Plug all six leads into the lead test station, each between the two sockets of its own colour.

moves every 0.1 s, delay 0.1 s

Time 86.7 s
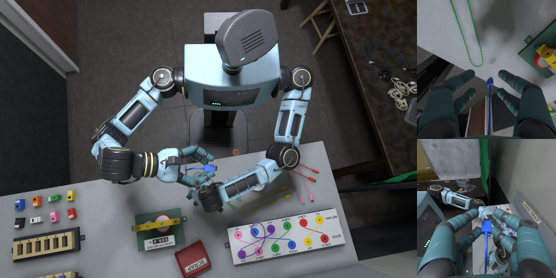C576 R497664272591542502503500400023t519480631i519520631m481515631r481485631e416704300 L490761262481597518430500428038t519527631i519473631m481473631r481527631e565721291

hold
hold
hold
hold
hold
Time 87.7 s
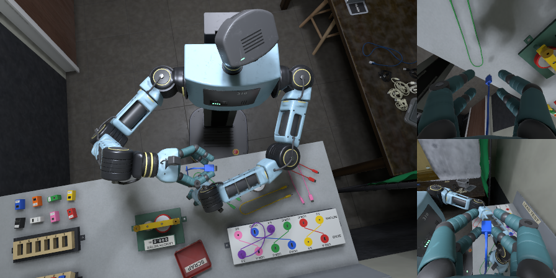C576 R497664272591542502503500400023t519480631i519520631m481515631r481485631e416704300 L490761262481597518430500428038t519527631i519473631m481473631r481527631e565721291

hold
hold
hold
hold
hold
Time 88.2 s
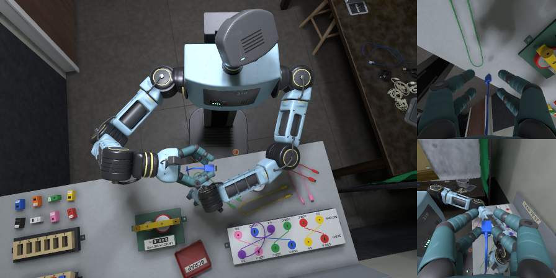C576 R497664272591542502503500400023t519480631i519520631m481515631r481485631e416704300 L490761262481597518430500428038t519527631i519473631m481473631r481527631e565721291

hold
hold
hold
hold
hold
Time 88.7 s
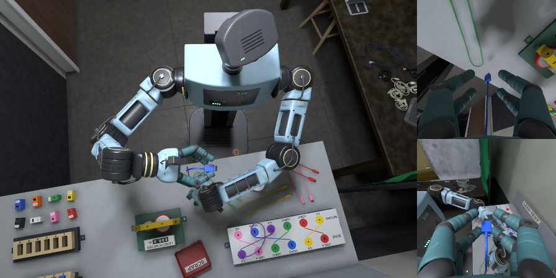C576 R497664272591542502503500400023t519480631i519520631m481515631r481485631e416704300 L490761262481597518430500428038t519527631i519473631m481473631r481527631e565721291

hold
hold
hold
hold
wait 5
L500507506500489500500
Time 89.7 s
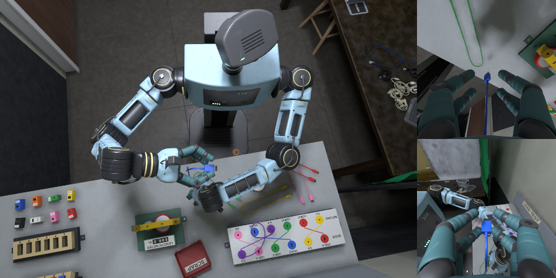C576 R497664272591542502503500400023t519480631i519520631m481515631r481485631e416704300 L490761262481597518430500428038t519527631i519473631m481473631r481527631e565721291

L499515511500478500500
L498521515500469500500e514525506
L497523516500466500500
L495523517500465501500
L494524517500464501500
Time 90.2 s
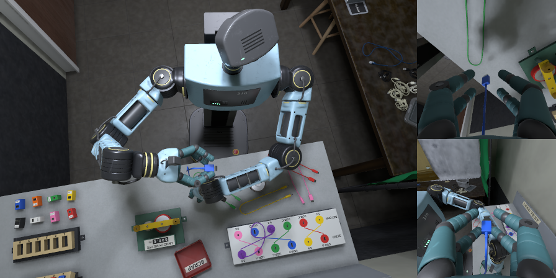C576 R497664272591542503503500400023t519480631i519520631m481515631r481485631e416704301 L489768266476597510461500408038t519527631i519473631m481473631r481527631e570729293

L494524518500464500500
L494523517500466500500
L496516513500475500500
hold
L500503504
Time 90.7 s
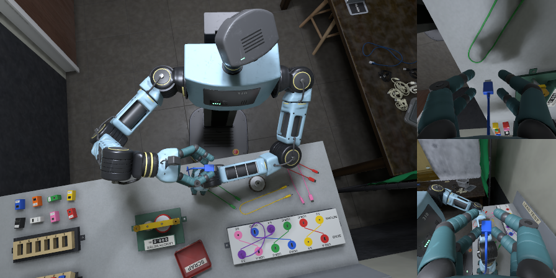C576 R497664272591542502503500400023t519480631i519520631m481515631r481485631e416704301 L486776272474597500500500400038t519527631i519473631m481473631r481527631e572736295

hold
L501500501
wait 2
L498500498
L496501496
L496501496
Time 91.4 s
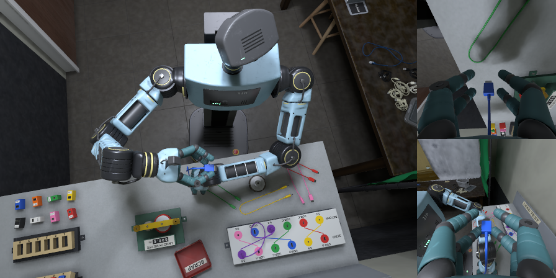C576 R497664272591542502503500400023t519480631i519520631m481515631r481485631e416704300 L486776271474597499502500400038t519527631i519473631m481473631r481527631e571736295

L498501498
hold
hold
hold
Lt500495500i500505500m500505500r500495500
hold
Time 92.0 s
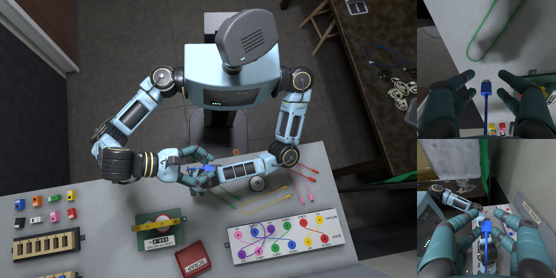C576 R497664272591542502503500400023t519480631i519520631m481515631r481485631e416704301 L485777270474597499502500400037t519526631i519473631m481474631r481526631e571736295

Lt500495500i500505500r500495500
Lt500497499i500505499m500504499r500495499
Lt500489497i500517495m500516495r500484495
Lt500496499i500507499m500506499r500494499
Lt500491498i500513496m500513496r500487496
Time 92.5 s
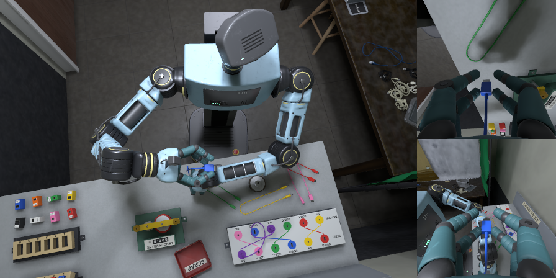C576 R497664272591542502503500400023t519480631i519520631m481515631r481485631e416704301 L485777270474597499502500400013t519516629i519487629m481484629r481516629e571736295

Lt500505502i500492502m500495502r500505502
Lm500494502r500506502
Lm500493502r500507502
Lm500497501r500503501
Lm500500499r500500499
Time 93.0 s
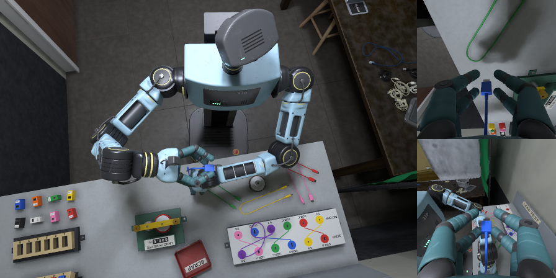C576 R497664272591542502503500400023t519480631i519520631m481515631r481485631e416704300 L485777270474597499502500400024t519520631i519480631m481478632r481522632e571736295

Lm500501500r500499500
Lt500494500i500504501m500506500r500494500
Li500504500m500505500r500495500
Lt500494500i500505500m500505500r500494500
Lt500494500i500505500m500506500r500494500
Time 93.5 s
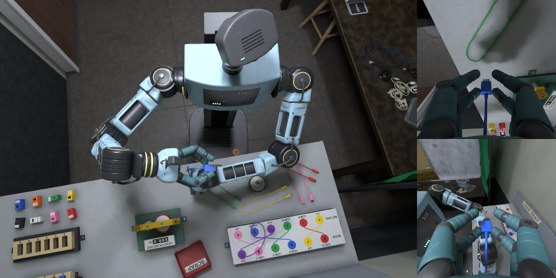C576 R497664272591542502503500400023t519480631i519520631m481515631r481485631e416704300 L485777270474597499502500400016t519515631i519483631m481483631r481517631e571736295

Lt500494500i500505500m500501500r500499500
Lt500494499i500505500
Lt500494500i500505500
Lt500495500i500505500
Li500505500
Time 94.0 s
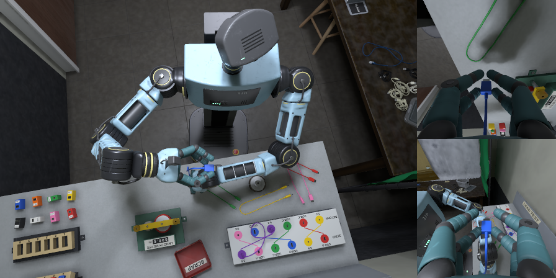C576 R497664272591542502503500400023t519480631i519520631m481515631r481485631e416704301 L485777270474597499502500400000t519506631i519490631m481483632r481517632e571736295

Li500505500
Li500502499m500503499r500497499
Lt500490495i500513493m500516494r500484494
Lt500495498i500506497m500508497r500492497
Lt500497498i500504498m500506498r500494498
hold
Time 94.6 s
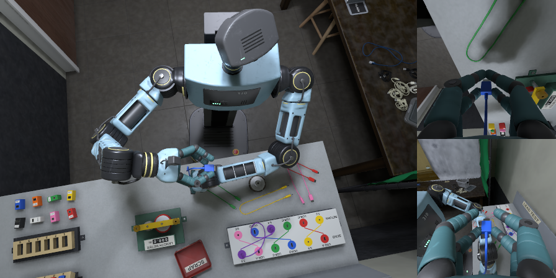C576 R497664272591542502503500400023t519480631i519520631m481515631r481485631e416704301 L485777270474597499502500400000t519505631i519492631m481484631r481516631e571736295

hold
Lt500515500i500489500m500518493r500482493
Lm500519492r500481492
hold
Li500494500
hold
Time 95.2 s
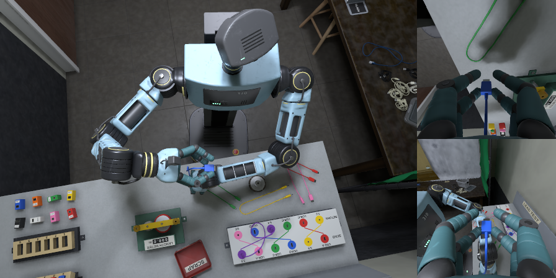C576 R497664272591542502503500400023t519480631i519520631m481515631r481485631e416704301 L485777270474597499502500400021t519519631i519482631m481485631r481515631e571736295

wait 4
R501500502498499501500 L503497501
R501502502495498502500 L506494501
R501504503490497504500 L514490501
R502508504486495505500 L523486502499500499500
R502514505480492507500 L536483502498501499500
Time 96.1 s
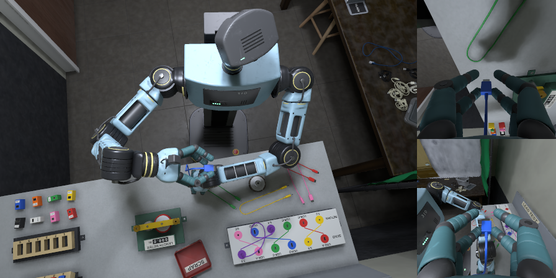C576 R497665272590544502505494400023t519480631i519520631m481515631r481485631e416704300 L487775270474597499502500400023t519519631i519480631m481485631r481515631e574735295

R502522506476490509500 L548481502498501498500
R501530507471487512500 L561481503499502498500
R500537507469484513500 L571482503499501497500
R499541507468481514500 L577484504
R499544507468480515500 L580485504500501497500
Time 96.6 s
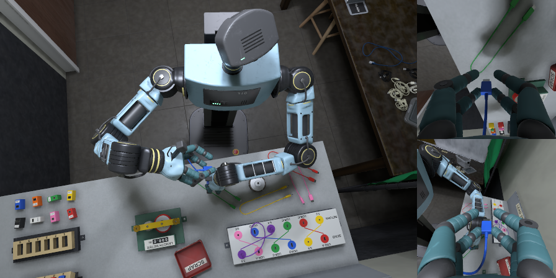C576 R497676274583556498523462411023t519480631i519520631m481515631r481485631e415708301 L508768271476597497500497400023t519519631i519480631m481485631r481515631e594734296

R499546506469478515500 L580486504e563495524
R498547506470477515500e493515508 L580487504502500498500
R497547505471475515500e495515507 L577488504
R496547505472474515500e493516509 L572489504503498500500
R495548504473473515500 L561490504
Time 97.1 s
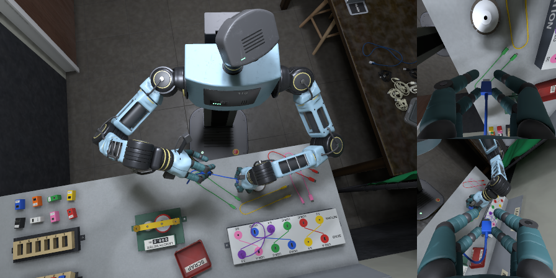C576 R496695275572569495556438445023t519480631i519520631m481515631r481485631e413714304 L538763272478597497501498400023t519519631i519480631m481485631r481515631e618732308

R495548504474472515500 L548492503
R494547503475471515500 L530494502502499500500
R494547502476470515500
R493546501478469515500 L506498501
R493545500479468514500
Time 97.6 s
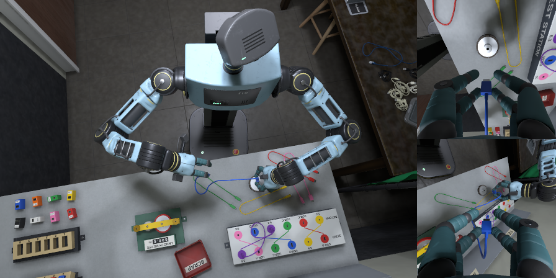C576 R493714276559580494580441494023t519480631i519520631m481515631r481485631e411721308 L554760272477597500502500400023t519519631i519480631m481485631r481515631e626729314

R493544500480467514500
R493543500481466514500
R493542499482466513500
R493541498483465513500
R493540498484464512500
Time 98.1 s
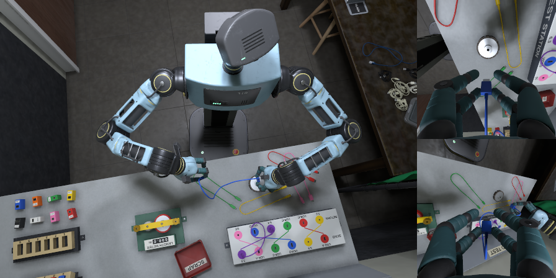C576 R490732275546589496580461545023t519480631i519520631m481515631r481485631e410726310 L554760272477597500503500400023t519519631i519480631m481485631r481515631e627729314

R493538497485463512500
R494536497487463512500
R495535496488463512500
R496534495489462511500
R496532495489462510500
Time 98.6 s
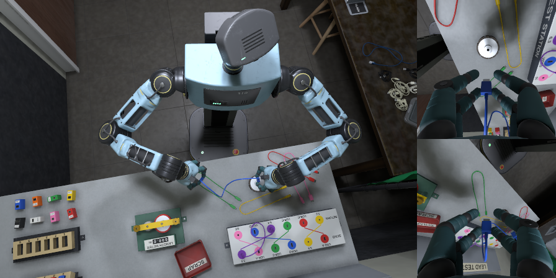C576 R488747274533594498551484584023t519480631i519520631m481515631r481485631e412729311 L554760272477597500502500400023t519519631i519480631m481485631r481515631e627729314

R497529495491463509500
R497526495492465509500
R498521496494470507500
R499516497495476506500
R499510499497485504500
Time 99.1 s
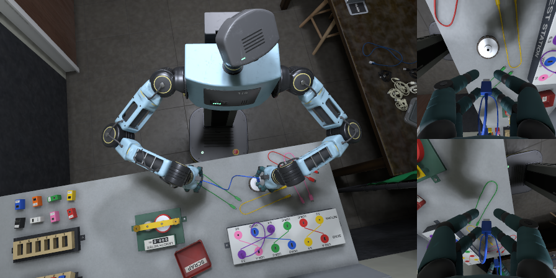C576 R486758271522598501507497600023t519480631i519520631m481515631r481485631e414731309 L554760272477597500502500400023t519519631i519480631m481485631r481515631e627729314

hold
R500501501
hold
hold
hold
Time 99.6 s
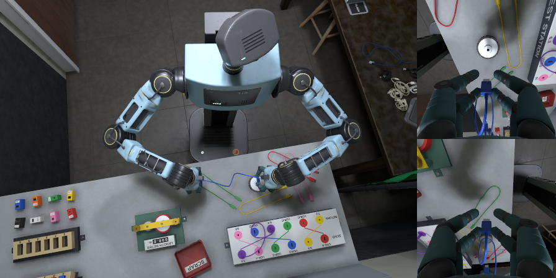C576 R486760271519598501498499600023t519480631i519520631m481515631r481485631e414731309 L554760272477597500502500400023t519519631i519480631m481485631r481515631e627729314

hold
L499500501
hold
hold
L499500501
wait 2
B503501503
B513503512
B527507524
B538510534
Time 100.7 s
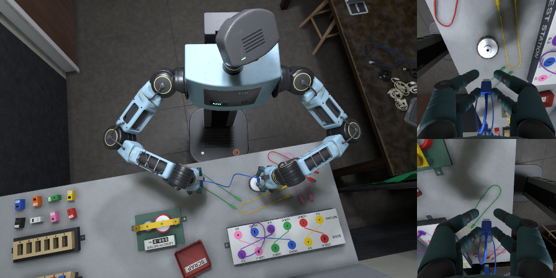C576 R489759268519598501496500600023t519480631i519520631m481515631r481485631e418731300 L556760271478597499505500400023t519519631i519480631m481485631r481515631e629729313

B544513539
B545513540
B539511535
B527507525
R497498506499500499500 B513503512
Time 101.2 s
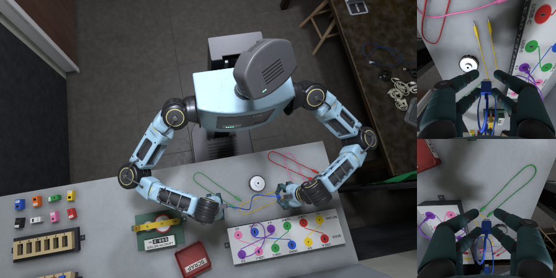C576 R511760242518598504482499598023t519480631i519520631m481515631r481485631e435731268 L578761254477597497518501402023t519519631i519480631m481485631r481515631e643729307

hold
hold
hold
hold
hold
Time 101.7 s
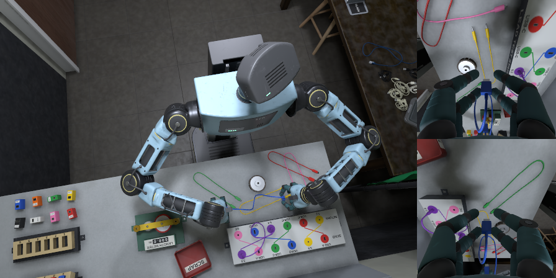C576 R512760242519598504481500598023t519480631i519520631m481515631r481485631e435731267 L578760254478597496519500402023t519519631i519480631m481485631r481515631e643729307

hold
hold
hold
hold
hold
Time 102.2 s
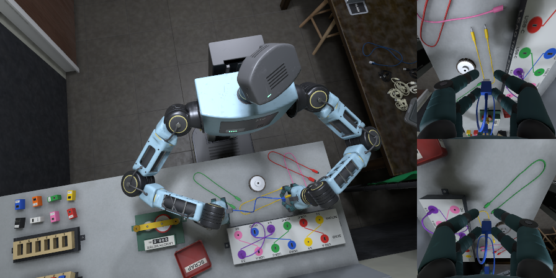C576 R512760241519598504481500598023t519480631i519520631m481515631r481485631e435731267 L579760254478597496519500402023t519519631i519480631m481485631r481515631e644729307

hold
hold
hold
hold
R511503504501500499500 L504498488500500501500
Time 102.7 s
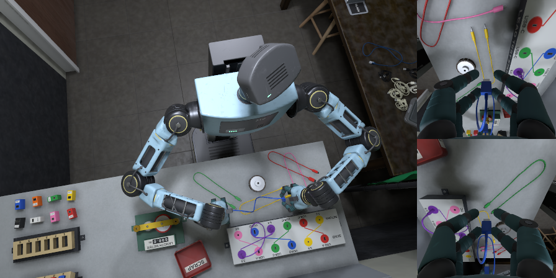C576 R512760241519598504481500598023t519480631i519520631m481515631r481485631e435731267 L579760254478597496519500402023t519519631i519480631m481485631r481515631e644729307

R523506507501501499500 L509497473500500502500
R539511510502501498500 L515500453500501503500
R551514512 L520505440499501503500
R561517515 L523512430499502502500
R565517517 L524518427
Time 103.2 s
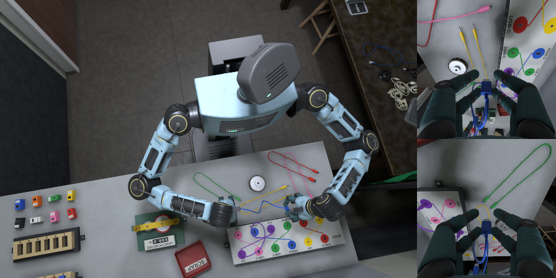C576 R525764244520598506482498598023t519480631i519520631m481515631r481485631e447735263 L583761239474597497518502402023t519519631i519480631m481485631r481515631e639728300

R564516518 L524526427499502500500
R559515517499500500500 L522532431499502498500
R549513514498500501500 L519536442499502497500
R539510511497500501500 L514537454498501496500
R524506508 L510534470498501496500
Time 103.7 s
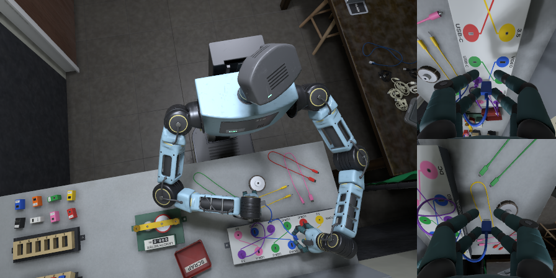C576 R548770250519598505482498598023t519480631i519520631m481515631r481485631e466738259 L592772212474597499515503401023t519519631i519480631m481485631r481515631e624726286

R512502505 L506529481
R504500503 L503519491
L501510496
hold
hold
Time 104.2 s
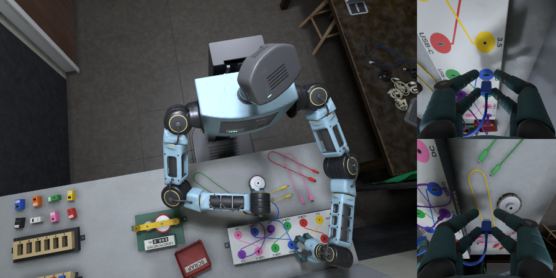C576 R553771251519598503482500598023t519480631i519520631m481515631r481485631e469738259 L594781205477597498514501401023t519519631i519480631m481485631r481515631e618726282

L500500501
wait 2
L499502502
L498505503499500501500
L498507503
L498508503
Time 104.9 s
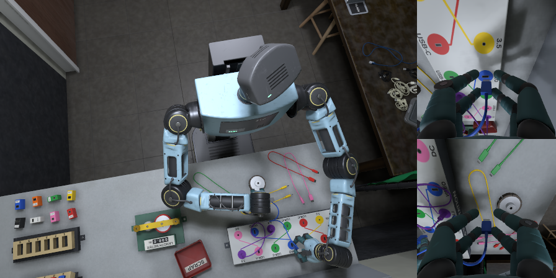C576 R553771251519598504482500598023t519480631i519520631m481515631r481485631e469738259 L594783205477597497514500401023t519519631i519480631m481485631r481515631e619727283

L499506503499500501500
hold
hold
hold
hold
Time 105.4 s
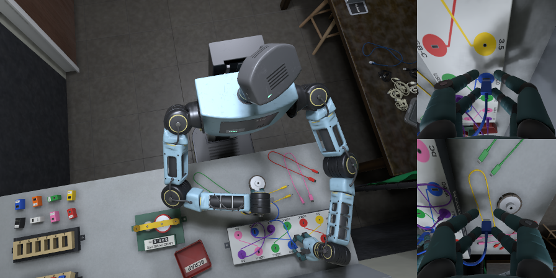C576 R553771251519598504482500598023t519480631i519520631m481515631r481485631e469738259 L594785205476597496514500401023t519519631i519480631m481485631r481515631e619728284

hold
hold
L498499502
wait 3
L500500501501501500500
L500501501
L499502501
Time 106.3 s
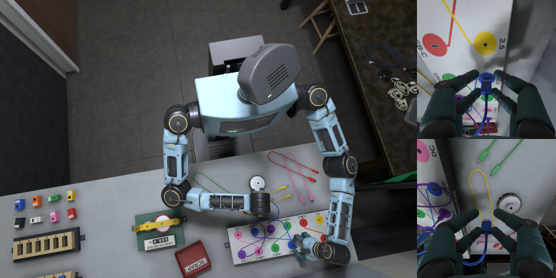C576 R553771251519598503482500598023t519480631i519520631m481515631r481485631e469738259 L594785206475597497513500401023t519519631i519480631m481485631r481515631e619728283

L499503501
L499504501
L500504501
L500505502
L500506502
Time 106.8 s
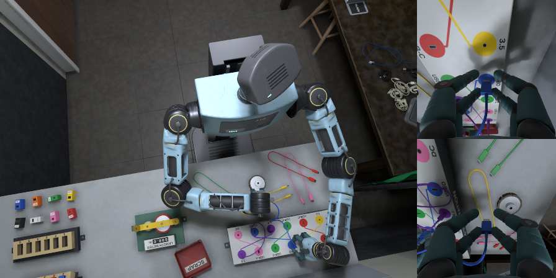C576 R553771251519598503482500598023t519480631i519520631m481515631r481485631e469738259 L594786205475597497513500401023t519519631i519480631m481485631r481515631e618728283

hold
hold
hold
L500501501m500514494r500486494
L500498501m500505498r500495498
Lt500501500i500499500m500499500r500501500
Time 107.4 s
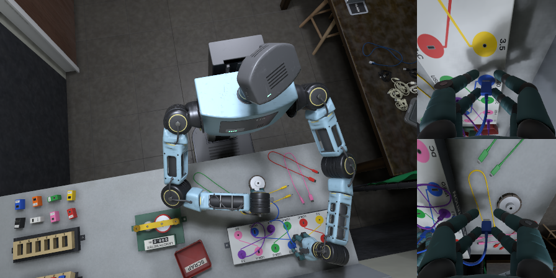C576 R553771251519598503482500598023t519480631i519520631m481515631r481485631e469738259 L593787205475597497513500401023t519519631i519480631m481485631r481516631e618729283

L500498502t500501500i500501500m500499500r500501500
Lt500499500i500501500
L500498502t500499500
L500495502
L501492501
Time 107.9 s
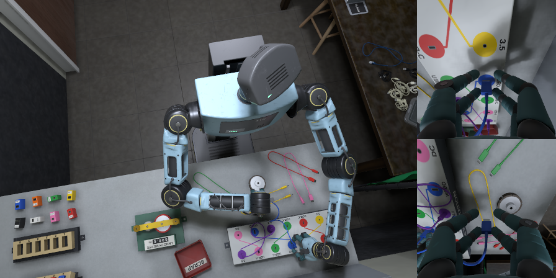C576 R553771251519598504482500598023t519480631i519520631m481515631r481485631e469738259 L594786206476597497513501401022t519519631i519481631m481483631r481518631e618728283

L501489501
L501488501i500499500
L500490502
L500494502m500498500r500502500
Lt500501500m500497500r500503500
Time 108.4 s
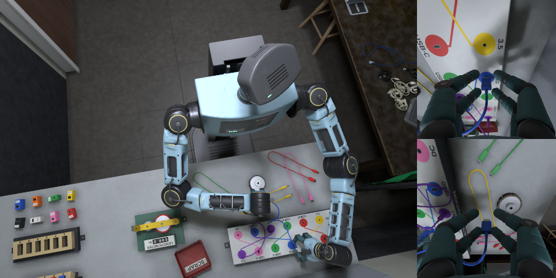C576 R553771251519598504482500598023t519480631i519520631m481515631r481485631e469738259 L594783205476597497513500401023t519519631i519480631m481483631r481517631e619727283

hold
hold
hold
Lt500496500i500504500m500505500r500494500
Lm500505500r500494500
Lt500496500i500504500
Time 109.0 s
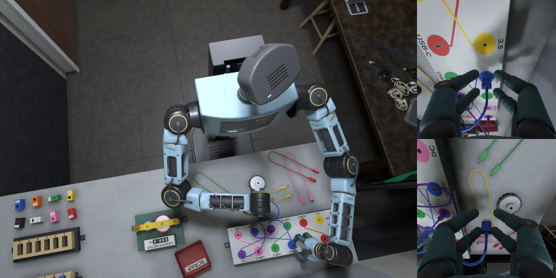C576 R553771251519598504482500598023t519480631i519520631m481515631r481485631e469738259 L594783206476597497513501401021t519518631i519481631m481482631r481518631e619727283

L499499500t500496500i500504500m500505500r500494500
Lt500496500i500504500m500505500r500494500
Lt500496500i500504500m500505500
Lt500496500i500504500
L500499502t500499500i500501500m500501500r500498499
